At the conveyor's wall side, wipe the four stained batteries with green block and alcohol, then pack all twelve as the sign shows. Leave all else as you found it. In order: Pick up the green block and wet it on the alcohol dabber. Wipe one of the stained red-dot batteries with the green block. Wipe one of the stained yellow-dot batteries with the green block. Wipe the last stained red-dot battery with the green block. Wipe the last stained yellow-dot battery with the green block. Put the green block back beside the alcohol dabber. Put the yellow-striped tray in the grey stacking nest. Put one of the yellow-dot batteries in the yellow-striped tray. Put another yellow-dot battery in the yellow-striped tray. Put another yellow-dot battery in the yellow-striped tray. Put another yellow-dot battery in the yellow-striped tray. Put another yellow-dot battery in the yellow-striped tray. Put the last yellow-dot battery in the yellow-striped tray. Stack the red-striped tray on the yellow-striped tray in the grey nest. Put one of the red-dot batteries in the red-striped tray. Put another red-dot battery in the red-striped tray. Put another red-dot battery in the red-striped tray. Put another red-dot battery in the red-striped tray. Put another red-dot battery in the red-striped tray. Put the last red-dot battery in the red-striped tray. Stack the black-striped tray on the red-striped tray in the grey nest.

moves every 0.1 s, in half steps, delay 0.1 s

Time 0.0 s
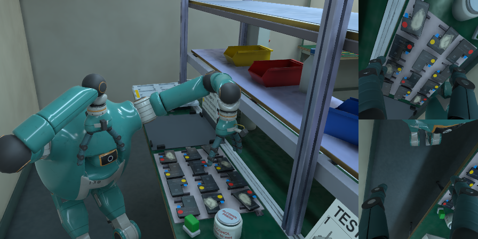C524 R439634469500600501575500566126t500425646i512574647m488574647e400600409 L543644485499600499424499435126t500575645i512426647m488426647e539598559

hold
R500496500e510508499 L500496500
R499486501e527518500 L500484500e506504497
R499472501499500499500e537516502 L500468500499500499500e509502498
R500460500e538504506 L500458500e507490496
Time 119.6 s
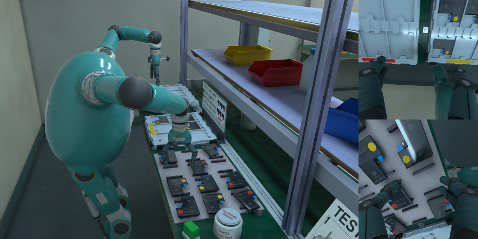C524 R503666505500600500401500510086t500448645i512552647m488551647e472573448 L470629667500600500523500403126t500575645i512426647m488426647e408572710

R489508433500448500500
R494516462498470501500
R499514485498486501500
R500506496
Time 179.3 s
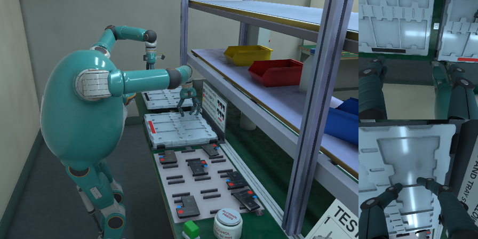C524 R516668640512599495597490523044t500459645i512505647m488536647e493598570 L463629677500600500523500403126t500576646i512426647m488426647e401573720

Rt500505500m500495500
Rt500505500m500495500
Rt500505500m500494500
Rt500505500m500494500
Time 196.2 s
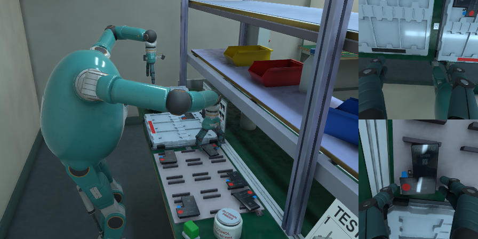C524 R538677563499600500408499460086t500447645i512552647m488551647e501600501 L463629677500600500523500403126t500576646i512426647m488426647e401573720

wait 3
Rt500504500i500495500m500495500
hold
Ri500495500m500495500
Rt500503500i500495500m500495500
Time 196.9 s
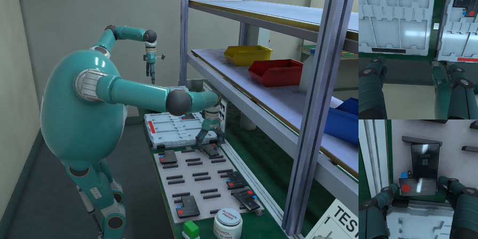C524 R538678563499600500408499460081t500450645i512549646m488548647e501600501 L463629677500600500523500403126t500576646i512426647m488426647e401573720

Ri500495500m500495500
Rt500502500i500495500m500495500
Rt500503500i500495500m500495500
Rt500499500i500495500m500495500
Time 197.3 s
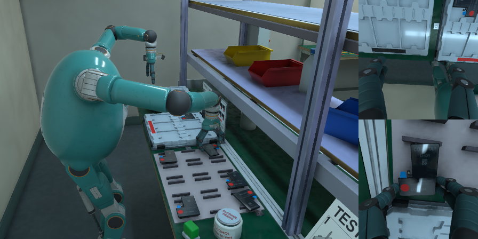C524 R538678563499600500408499460073t500452645i512543646m488543647e501600501 L463629677500600500523500403126t500576646i512426647m488426647e401573720

Rt500501500i500499500m500499500
Rt500505500i500497500m500497500
Rt500510500i500496500m500496500
Rt500511500i500495500m500495500
Rt500511499i500493499m500493499
Ri500492499m500492499
hold
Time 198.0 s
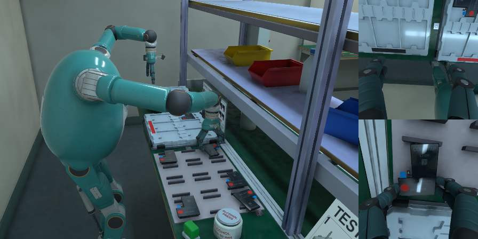C524 R538678563499600500408499460070t500454645i512542646m488541647e501600501 L463629677500600500523500403126t500576646i512426647m488426647e401573720

Rt500509500
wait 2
R500490500
R500474500
R499458503
R496448506
R486454514500516500500
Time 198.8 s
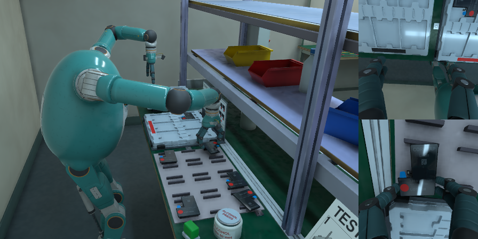C524 R538673564499600500408499460070t500453645i512541646m488541646e501598500 L463629677500600500523500403126t500576646i512426647m488426647e401573720

R473472530500544500500e504482511
R458488548500570500500e508490521
R446496561500588500500e510498531
R440498568501596502500e510504537
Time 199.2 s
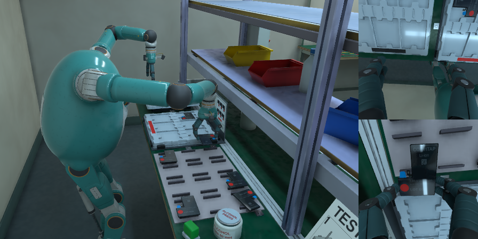C524 R533666570499600500401499488070t500453645i512541646m488541646e502594502 L463629677500600500523500403126t500576646i512426647m488426647e401573720

R439498570502600499500e509504541
R438502569502600499500e511506545
R438502569500600500500e510506550
R438500569501600502500e510508554
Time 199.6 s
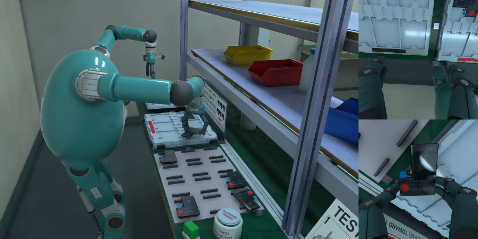C524 R520666584500600501417499556070t500453645i512541646m488541646e504595511 L463629677500600500523500403126t500576646i512426647m488426647e401573720

R438498569502600499500e507508557
R440500568502600499500e504510561
R441500570502600499500e502510566
R438502569501600502500e499510571
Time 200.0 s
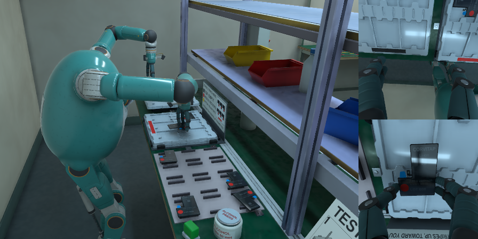C524 R506666599500600501476499597070t500453645i512541646m488541646e506597523 L463629677500600500523500403126t500576646i512426647m488426647e401573720

R438502569501598502500
R441498570502600499500
R441498570502600499500
R438500569502600499500
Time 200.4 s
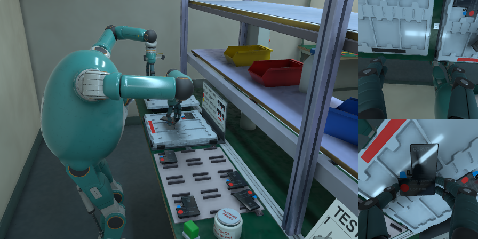C524 R493666614501600501547499588070t500453645i512541646m488541646e505599539 L463629677500600500523500403126t500576646i512426647m488426647e401573720

R438502569502600499500
R448504559500584496500
R464508540498558488500
R481510522494532485500e480490548
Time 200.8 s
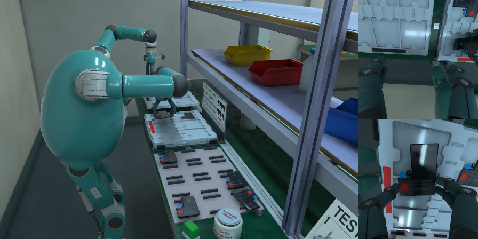C524 R480666628502600500593498538070t500453645i512541646m488541646e500602555 L463629677500600500523500403126t500576646i512426647m488426647e401573720

R493510509495512487500
R499506503496502491500
hold
hold
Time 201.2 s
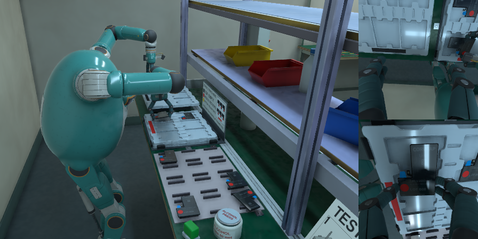C524 R478668631511599495597490524070t500453645i512541646m488541646e497601563 L463629677500600500523500403126t500576646i512426647m488426647e401573720

hold
hold
hold
R502506506499500503500
R507510512500500504500
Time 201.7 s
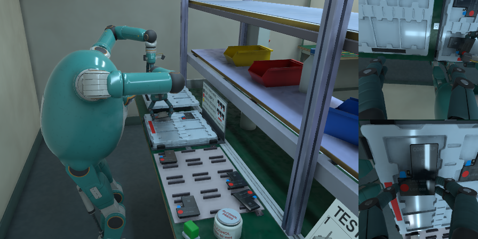C524 R478668631511599495596490524070t500453645i512541646m488541646e497600563 L463629677500600500523500403126t500576646i512426647m488426647e401573720

R508512514
R504512511501498502500
R502512506
R501510502
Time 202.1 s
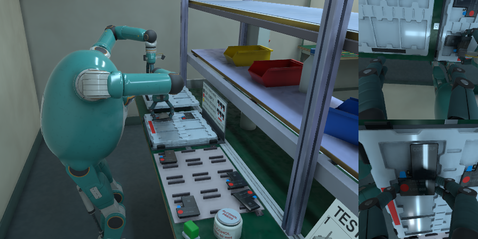C524 R479671633509599495597493525070t500453645i512541646m488541646e496602564 L463629677500600500523500403126t500576646i512426647m488426647e401573720

R501506502
R499504503
hold
hold
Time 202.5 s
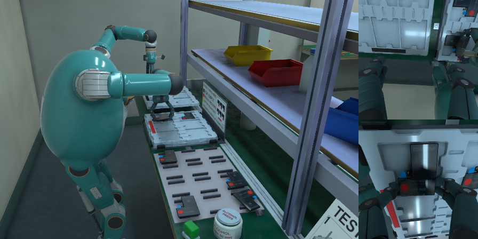C524 R479672634509599495597493525070t500453645i512541646m488541646e496603565 L463629677500600500523500403126t500576646i512426647m488426647e401573720

Rt500507500i500495500m500495500
Rt500502500i500498500m500498500
Rt500499500i500501500m500501500
Rt500498500i500502500m500502500
Rt500497500i500504500m500504500
Rt500496500i500505500m500505500
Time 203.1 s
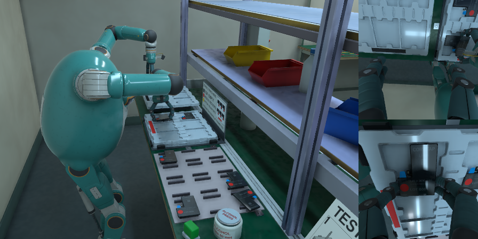C524 R479672634509599495597493525073t500452645i512542646m488543647e496603565 L463629677500600500523500403126t500576646i512426647m488426647e401573720

Rt500493500i500511500m500508500
Rt500493500i500512500
Rt500492500i500513500
Ri500515500
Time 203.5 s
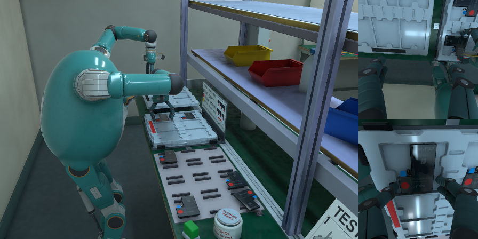C524 R479672634509599495596492525079t500450646i512543646m488550647e496603565 L463629677500600500523500403126t500576646i512426647m488426647e401573720

Rt500491499i500516499
R500502500t500493499i500508499
Rt500492499i500509499
hold
R500500500t500492499i500510499
R499490498502500506500
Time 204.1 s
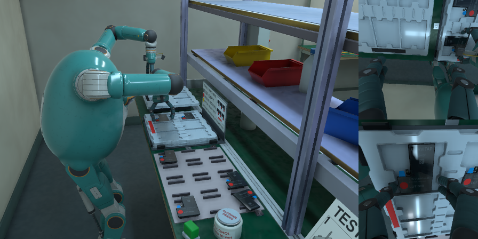C524 R479672634509599495596492525086t500447646i512550647m488551647e496603565 L463629677500600500523500403126t500576646i512426647m488426647e401573720

R498476494506500510500t500493498i500501500
R500468472507500512500i500495500
R506468444506502510500t500501500i500494501
R511480412503502507500t500507501
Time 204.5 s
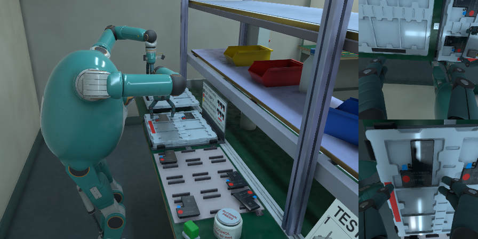C524 R479667630502600499597498525095t500440644i512555646m488551647e498602560 L463629677500600500523500403126t500576646i512426647m488426647e401573720

R515494387501502504500
R514500375t500505501e524494379
R513500373498504501500i500499500e515488377
R511500374e504490376
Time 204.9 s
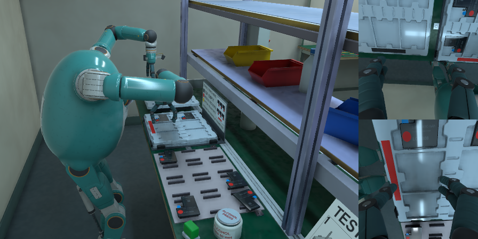C524 R482665606500600501597499523087t500447645i512552647m488551647e505602537 L463629677500600500523500403126t500576646i512426647m488426647e401573720

R512502375e494490372
R514502375498502501500
R514500375498504501500
R512500375
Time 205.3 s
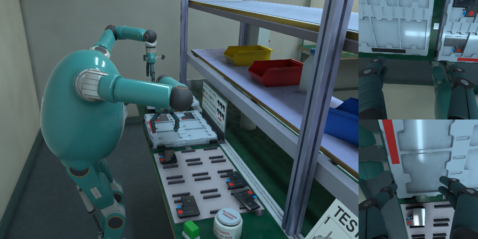C524 R486665579500600500598499521086t500447646i512551647m488551647e504599509 L463629677500600500523500403126t500576646i512426647m488426647e401573720

R514500375498504501500
R514500375
R514500379500502500500
R511500389500502500500
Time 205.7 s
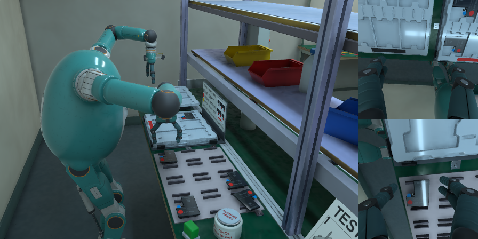C524 R489665552500600500598500519086t500447646i512551647m488551647e491594481 L463629677500600500523500403126t500576646i512426647m488426647e401573720

R511502406
R507512440498502501500
R504520471
R503516490
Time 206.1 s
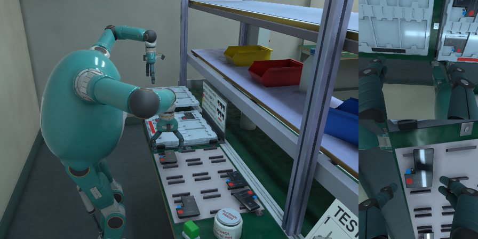C524 R490667535500600500598500518086t500447646i512551647m488551647e476587464 L463629677500600500523500403126t500576646i512426647m488426647e401573720

hold
hold
hold
hold
R500512500502500499500
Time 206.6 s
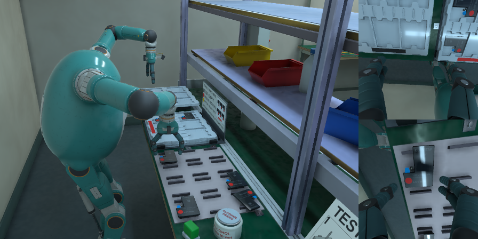C524 R491668534500600500598500518086t500447646i512551647m488551647e475588464 L463629677500600500523500403126t500576646i512426647m488426647e401573720

R502526499503498497500
R501530497
R499528498e505506502
R501524502502500499500
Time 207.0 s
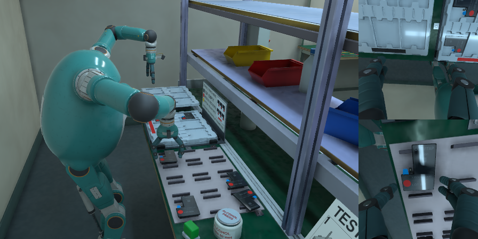C524 R491673534502600501598498518086t500447646i512551647m488551647e475590463 L463629677500600500523500403126t500576646i512426647m488426647e401573720

R501522502
hold
R500504500
hold
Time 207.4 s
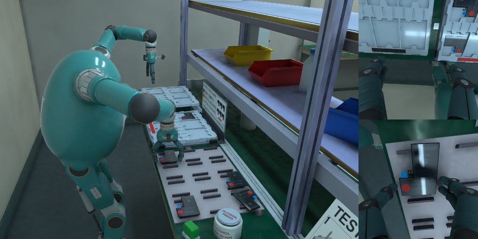C524 R491677534502600502598498518086t500447646i512551647m488551647e476591464 L463629677500600500523500403126t500576646i512426647m488426647e401573720

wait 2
Rt500504500i500495500m500495500
hold
Rt500504500m500495500
Rt500503500i500495500m500495500
Ri500495500m500495500
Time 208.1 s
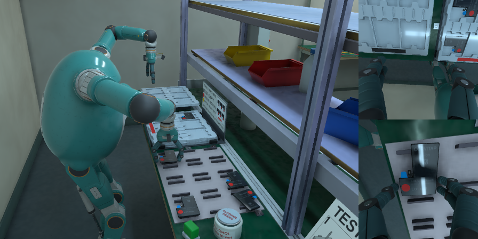C524 R491677534502600502598498518079t500451646i512547647m488546647e476591464 L463629677500600500523500403126t500576646i512426647m488426647e401573720

Rt500502500i500495500m500495500
Rt500503500i500495500m500495500
Rt500499500i500495500m500495500
Rt500501500i500499500m500499500
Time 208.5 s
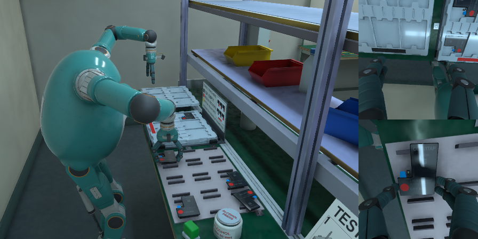C524 R491677534502600502598498518073t500452646i512542647m488542647e476591464 L463629677500600500523500403126t500576646i512426647m488426647e401573720

Rt500505500i500497500m500497500
Rt500510500i500496500m500495500
Rt500510499i500494499m500494499
Rt500510499i500493499m500492499
Ri500492499
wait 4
R500490500
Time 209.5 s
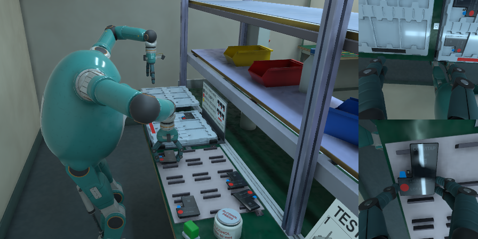C524 R491677534502600502598498518070t500454645i512542647m488541646e476591464 L463629677500600500523500403126t500576646i512426647m488426647e401573720

R500474500
R501458502
R501448508
R511454528
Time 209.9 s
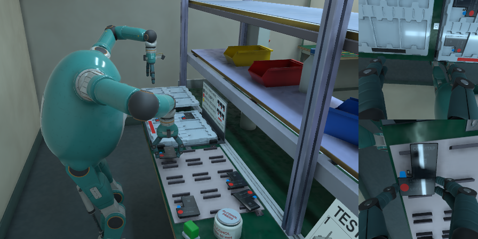C524 R491671535502600502598498518070t500454645i512541647m488541646e475589463 L463629677500600500523500403126t500576646i512426647m488426647e401573720

R525474559
R536490587500498500500
R543498606
R546500615500498500500e579530605
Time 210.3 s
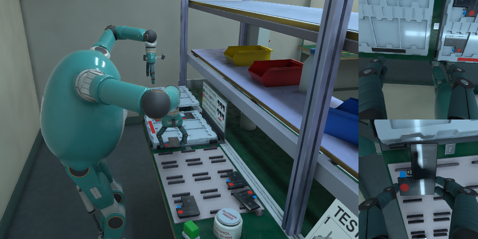C524 R497665549502600502598498519070t500454645i512541647m488541646e484590472 L463629677500600500523500403126t500576646i512426647m488426647e401573720

R545500618500498500500e569524613
R545498618e556520613
R547500617502498499500e546518613
R547498617501496497500
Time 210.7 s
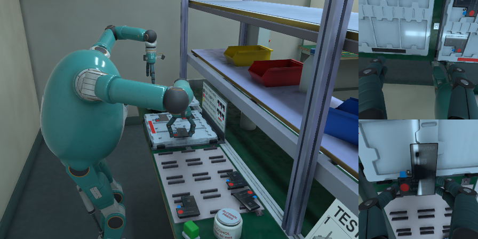C524 R506665574501600501598499520070t500454645i512541647m488541646e499596495 L463629677500600500523500403126t500576646i512426647m488426647e401573720

R546500615
R547498617
R547498617502498499500
R539502601499498496500
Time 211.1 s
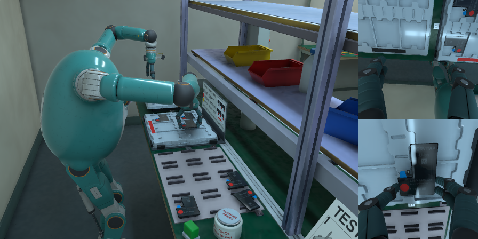C524 R516665599501600501598498522070t500454645i512541647m488541646e505599520 L463629677500600500523500403126t500576646i512426647m488426647e401573720

R527508571494498490500
R516510541492498484500
R506510517492498486500
R501506504496500489500
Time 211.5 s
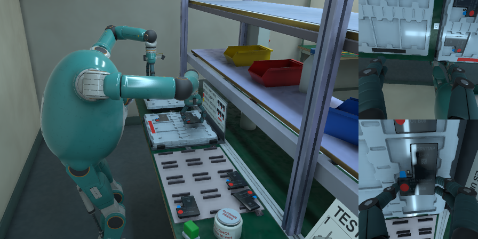C524 R521667613508600496597493524070t500454645i512541647m488541646e504600540 L463629677500600500523500403126t500576646i512426647m488426647e401573720

hold
hold
hold
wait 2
R501508504501498502500
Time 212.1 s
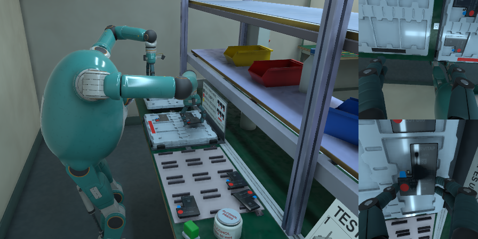C524 R521668613512599495597490524070t500454645i512541647m488541646e504600541 L463629677500600500523500403126t500576646i512426647m488426647e401573720

R504514509503498503500
R502516512503498503500e499504509
R504514509
R501514504
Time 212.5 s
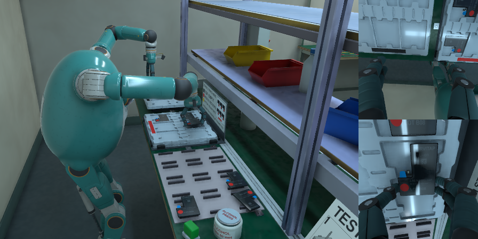C524 R521671615510599497596491525070t500454645i512541647m488541646e504601542 L463629677500600500523500403126t500576646i512426647m488426647e401573720

R500514500
R499508503
R500504504
hold
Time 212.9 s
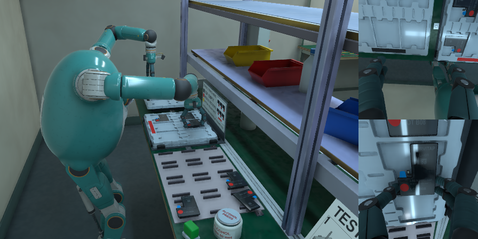C524 R521672615510599497596491525070t500454645i512541647m488541646e504602543 L463629677500600500523500403126t500576646i512426647m488426647e401573720

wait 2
Rt500507500i500495500m500494500
Rt500502500i500498500m500498500
Rt500499500i500501500m500501500
Rt500498500i500502500m500502500
